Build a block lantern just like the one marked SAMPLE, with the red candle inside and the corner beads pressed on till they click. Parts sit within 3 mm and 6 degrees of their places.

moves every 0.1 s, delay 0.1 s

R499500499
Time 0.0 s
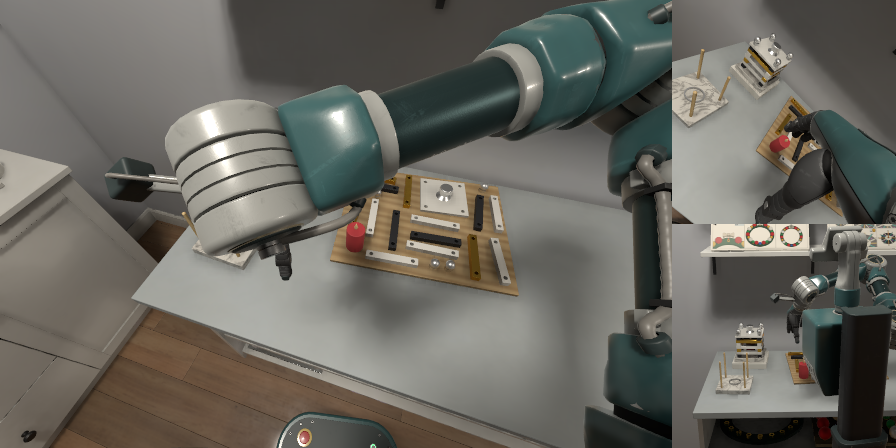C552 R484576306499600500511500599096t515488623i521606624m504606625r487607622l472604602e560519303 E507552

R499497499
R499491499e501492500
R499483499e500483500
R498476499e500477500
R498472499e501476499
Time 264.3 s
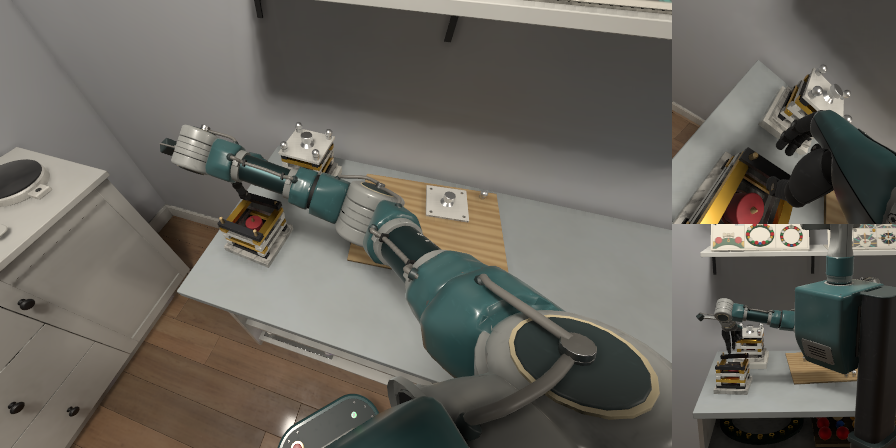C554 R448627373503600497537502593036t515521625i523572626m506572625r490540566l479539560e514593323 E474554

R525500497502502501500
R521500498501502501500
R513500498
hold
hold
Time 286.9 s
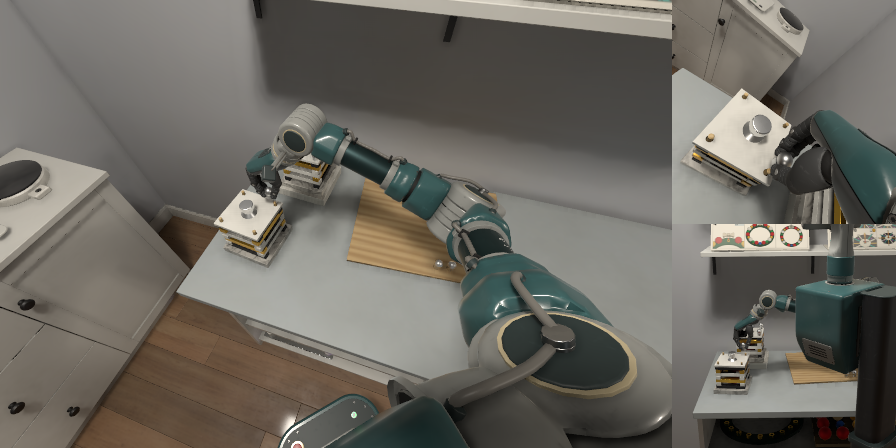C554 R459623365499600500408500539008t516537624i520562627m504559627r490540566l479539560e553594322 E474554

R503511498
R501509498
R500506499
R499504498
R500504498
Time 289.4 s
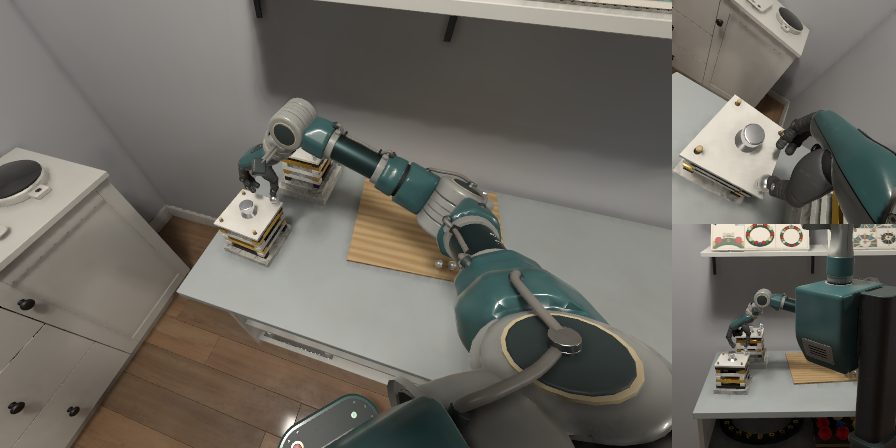C554 R454621368500600499408500539036t515522624i523572625m506572625r490540566l479539560e548592324 E474554

R500506499
R500507498
R500510498
R500512498
R500512499t500501501
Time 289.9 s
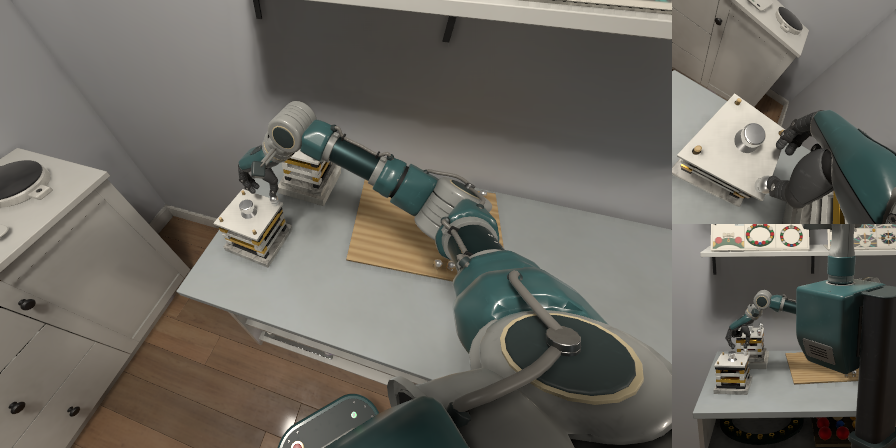C554 R454623369500600500408500539036t515521624i523572625m506572625r490540566l479539560e547593325 E474554

hold
hold
hold
R501502498
R501493498
R500485499
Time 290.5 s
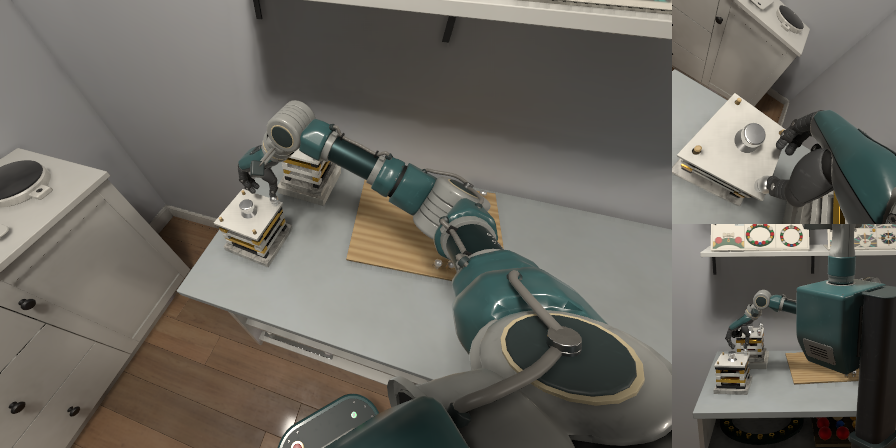C554 R454623369501600500408501539035t515522624i523572625m506572625r490540566l479539560e547593325 E474554

R499479498
R500485497
hold
hold
hold
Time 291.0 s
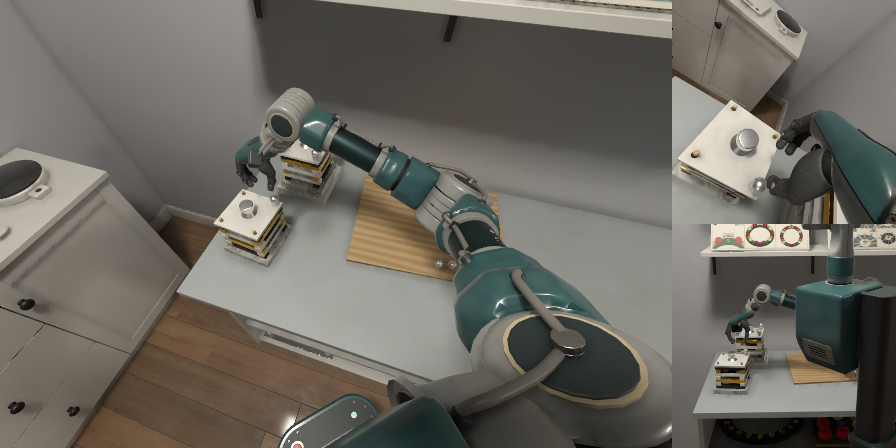C554 R454617368500600500408500539035t515522625i523572625m506572625r490540566l479539560e548591325 E474554

R499499499e496505498
R499499498e489516493
Re483525488
Re479528485
Re477526485
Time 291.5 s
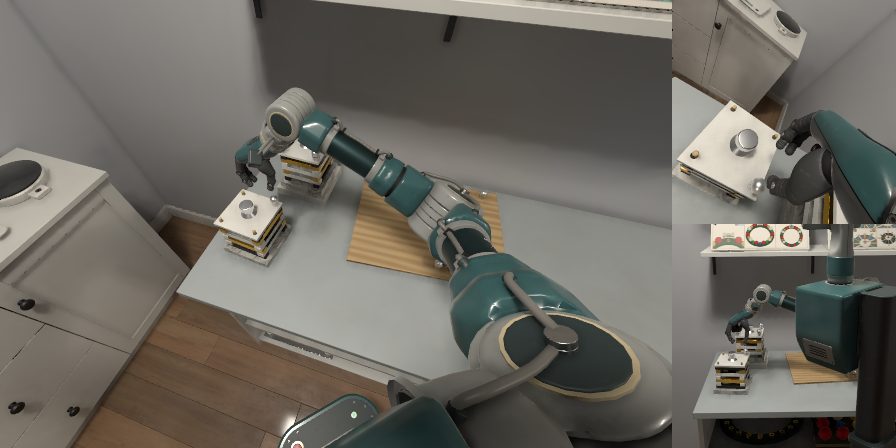C554 R454617368500600500408500539035t515522625i523572625m506572625r490540566l479539560e544596322 E474554

R499500498e475524484
Re473522484
R499499498e471520483
Re472516485
hold
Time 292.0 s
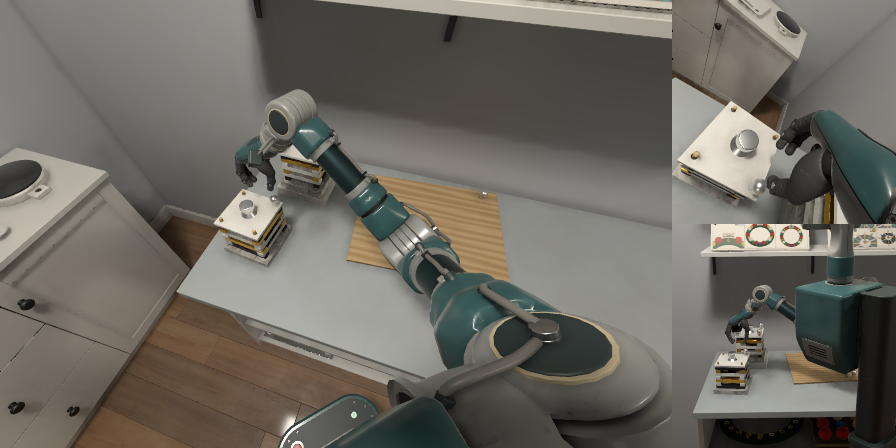C554 R454617368499600500408499539035t515522625i523572625m506572625r490540566l479539560e531609314 E474554

hold
hold
hold
hold
R514502494500502500500
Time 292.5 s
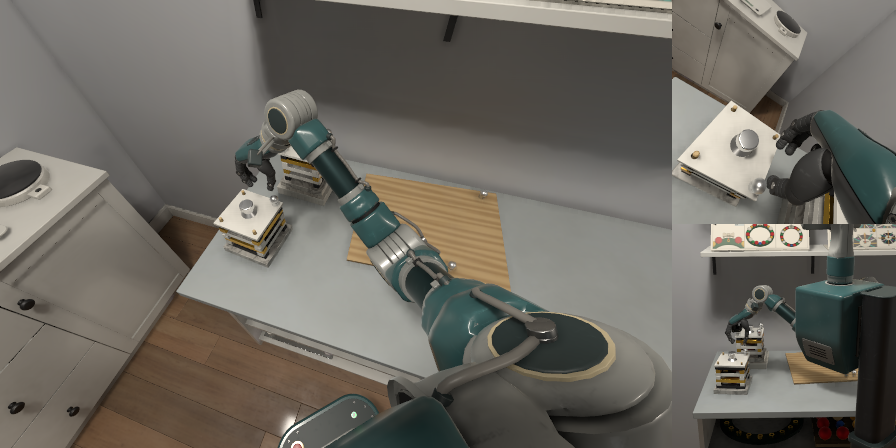C554 R454616368500600500408500539035t515522625i523572625m506572625r490540566l479539560e527611312 E474554

R530505490500504500500
R545508486500505500500
R551509484500506500500e538517478
R554510483499506500500e540516475
R554510483499506500500e542513473
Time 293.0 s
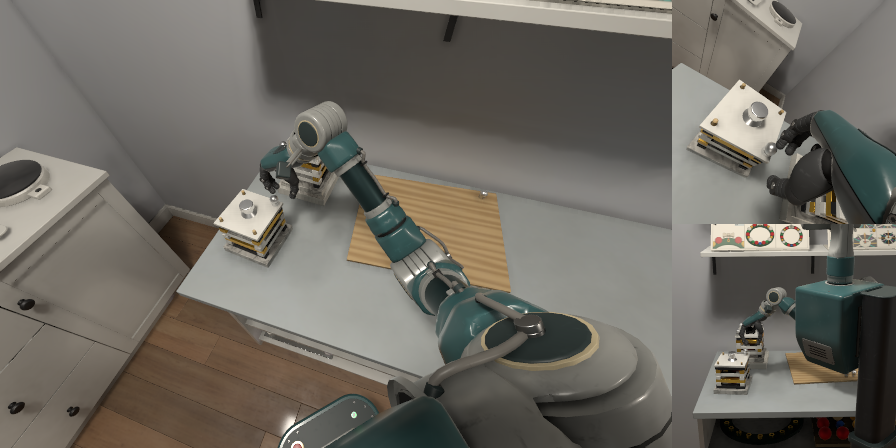C554 R470619364500600501411499545035t515522625i523572625m506572625r490540566l479539560e540617305 E474554

R555511483500506499500e543510472
R555511483500506499500
R555512483499506499500
R554512483499506500500
R554513483500507500500
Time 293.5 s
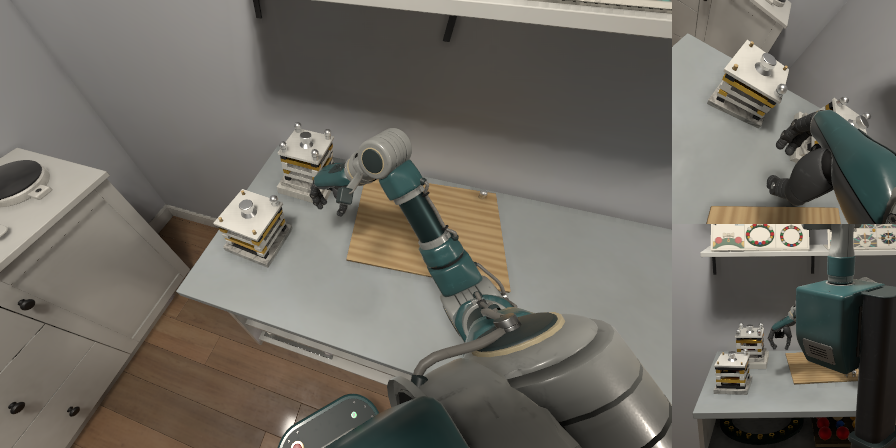C554 R498625355500600500416500554035t515522625i523572625m506572625r490540566l479539560e562622290 E474554

R554513483500507499500e531501458
R554514483500506499500e526500457
R554514483499506499500e523499457
R554515483499506499500e520498457
R554515483500506499500e516497457
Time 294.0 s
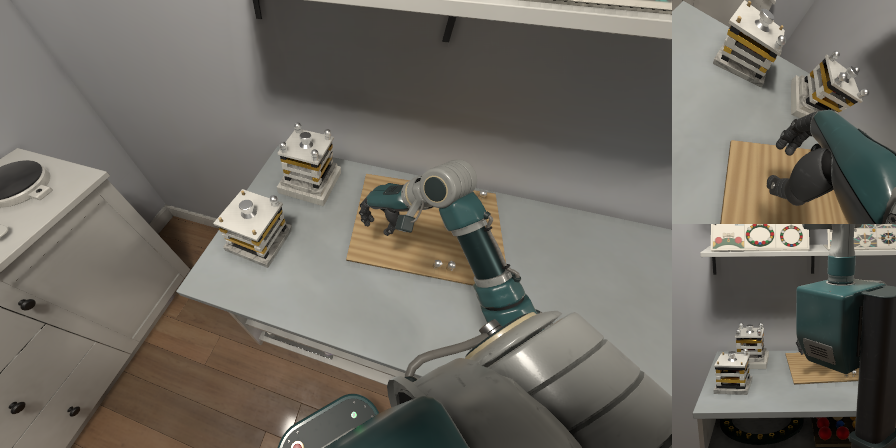C554 R526632347500600500423499564035t515522625i523572625m506572625r490540566l479539560e578623268 E474554

R554516482500506499500e513496458
R554516482500506499500e509496461
R553517483499506500500
R549517484500506500500
R535522488500504499500
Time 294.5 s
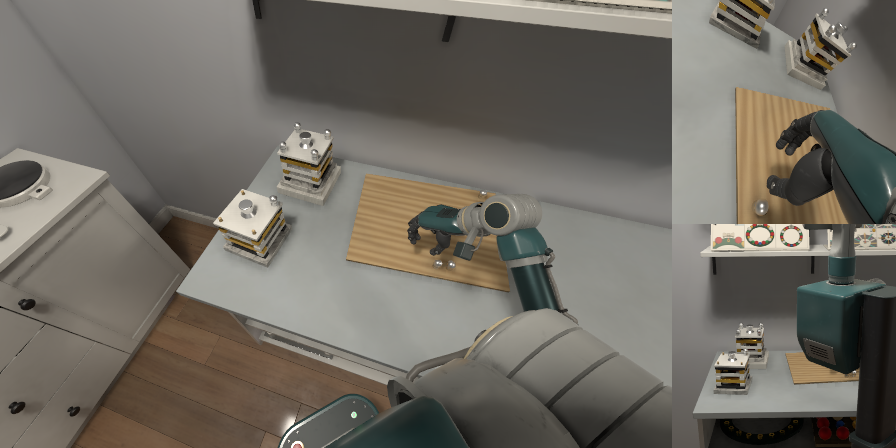C554 R554640339500600500430499571035t515522625i523572625m506572625r490540566l479539560e583621247 E474554

R519524493500502499500
R507517497
hold
hold
hold
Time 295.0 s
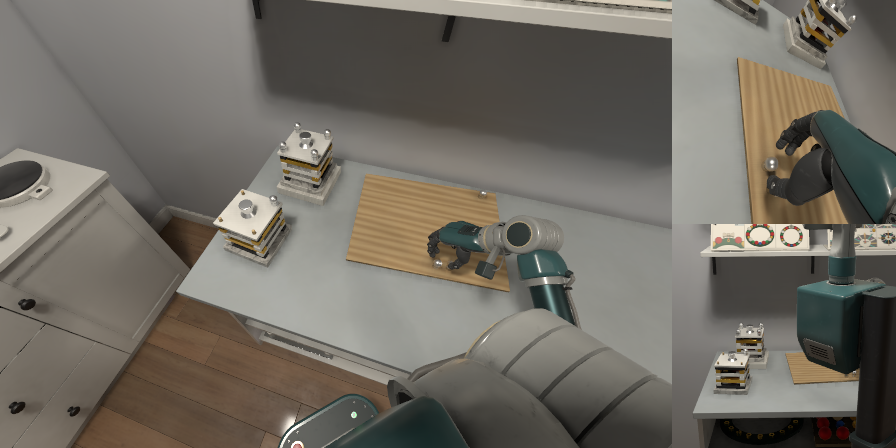C554 R564649336500600500433500574035t515522625i523572625m506572625r490540566l479539560e582620240 E474554

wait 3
R498500501
hold
R499499500
hold
R499501499
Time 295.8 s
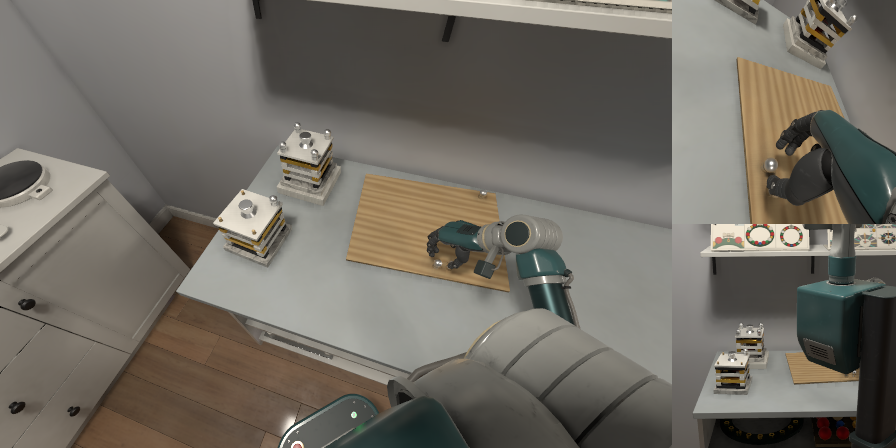C554 R564649336500600500433500574035t515522625i523572625m506572625r490540566l479539560e582620240 E474554

R498510501
R496519503
R497521502
R498518500
R499510499
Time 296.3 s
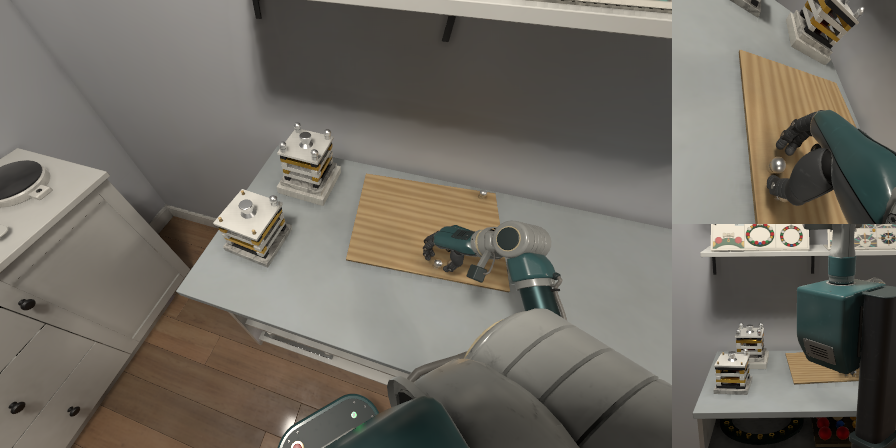C554 R563656337500600500433500574035t515522625i523572625m506572625r490540566l479539560e581622240 E474554

hold
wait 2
Rt501514500i498493501m498492502
hold
Ri499493501m498492502
Ri499491500m500489499
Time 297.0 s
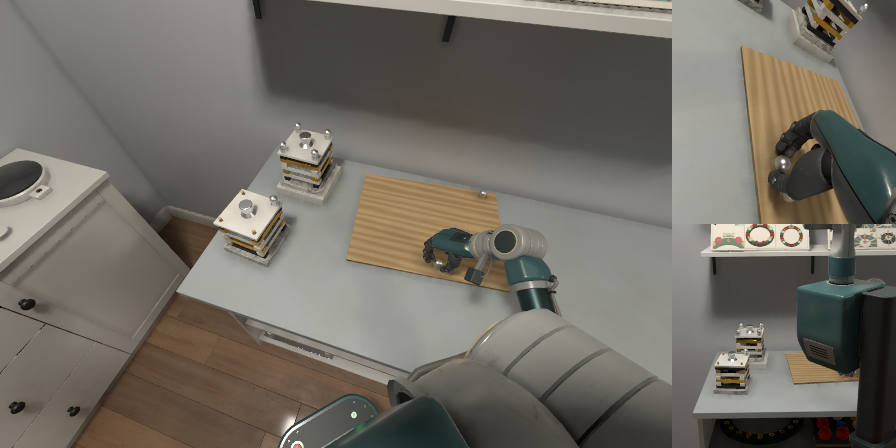C554 R563658337500600500433500574021t516531625i522568626m504567627r490540566l479539560e580622240 E474554

Ri500491499m500489498
Rt500504498i499491498m501487496
Rt500508497i499489496m501486494
Rt499512496i499487496m501486493
Rt499518494i499487495m501486492
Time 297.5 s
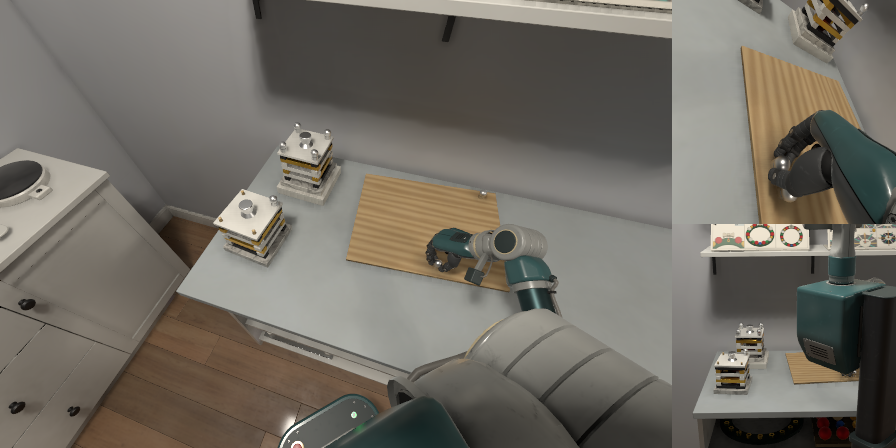C554 R563658337500600500433500574012t517531625i521558626m504556626r490540566l479539560e580622240 E474554

Rt499524493
Rt499530490m501489493
hold
R499498500
R497486500t495510497i501500500m498499499
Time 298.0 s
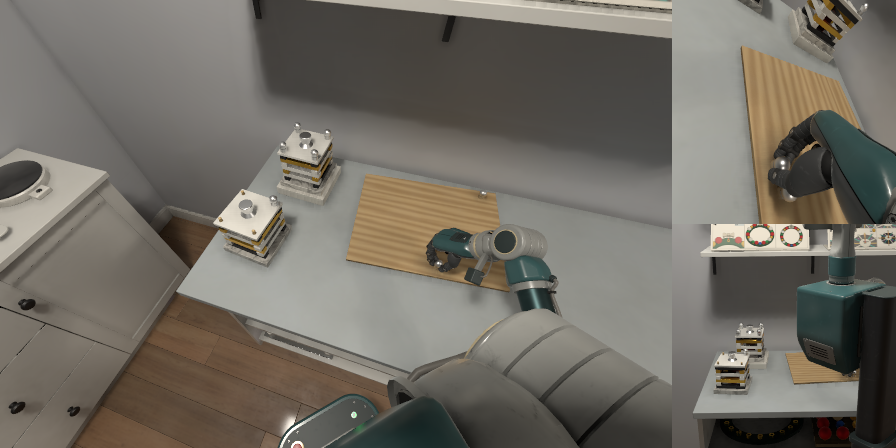C554 R563658337500600500433500574010t517532625i521557625m505556626r490540566l479539560e580622240 E474554

R493472501t495513496i501499500e504498507
R480465502500498500500t495517495i501497500m498496499
R464467503500496500500t498519494i500494499m500492498
R452473503500495500500t499520493i499492498m501489496
R447479503500495500500t500520493i498491497
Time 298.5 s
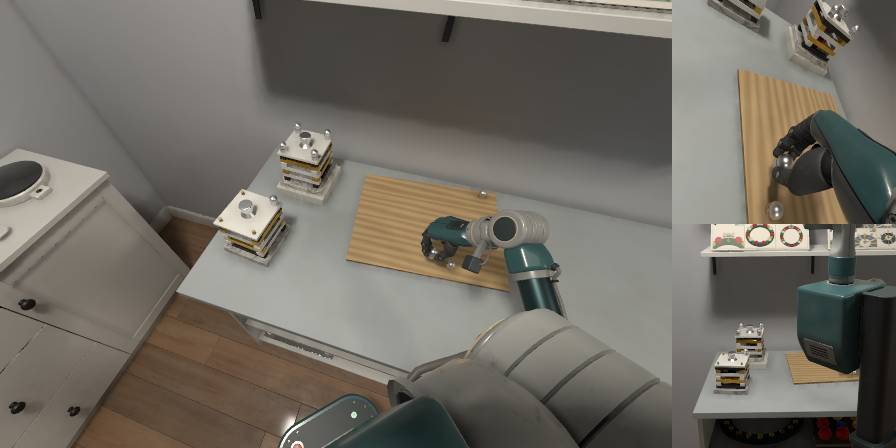C554 R555645338500600500431500572009t513536624i522559627m501561627r490540566l479539560e581622244 E474554

R445483503500494500500
R445483504500494500500
R445483503500494501500t498499500e486507533
R445484503500494501500e482507534
R444484503500494501500t498499499e479506536
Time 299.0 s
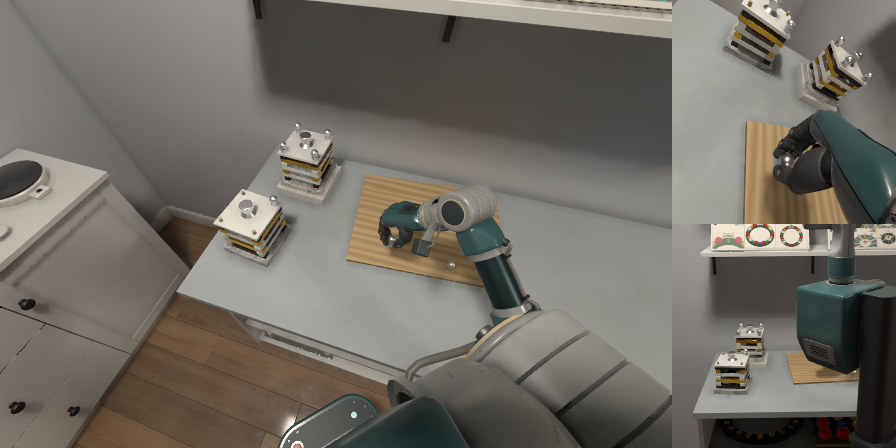C554 R528636339501600500424500565008t513537624i521558626m501561628r490540566l479539560e578624258 E474554

R445484503500494500500t500505498i499496499m502491496e477504537
R445485502500494500500t502511497i500499500e473504536
R444486502500494501500t503517495e469503535
R444487502500494501500e465503534
R444487502501494501500
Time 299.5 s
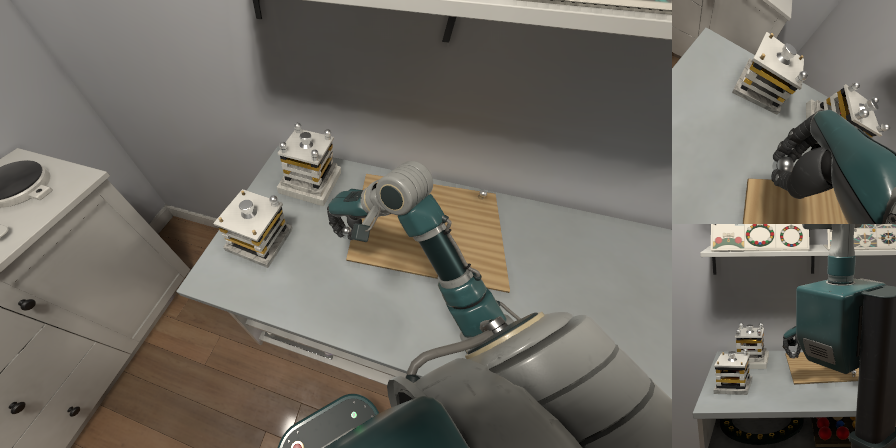C554 R501629341501600500418501557008t513533625i521555625m501557626r490540566l479539560e565627278 E474554

R444487501501494501500t500506500
R444487501500494501500t501507499
R445488501500494500500t501510499i499495498
R445488502500494500500t502514497
R445488502501494501500t502516496
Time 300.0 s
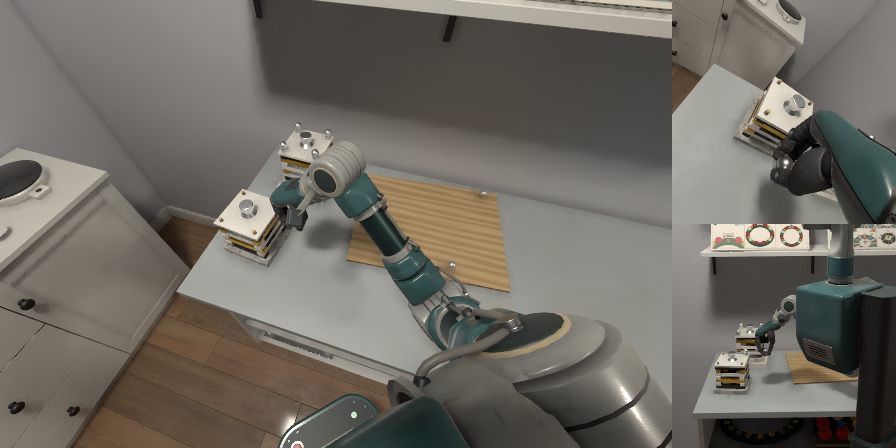C554 R472623343500600499412501548008t514533625i521556626m501557626r490540566l479539560e544625293 E474554

R448490501501494501500t502519494
R460498500501496500500
R474506499500497500500
R488507499e497499501
R496503499
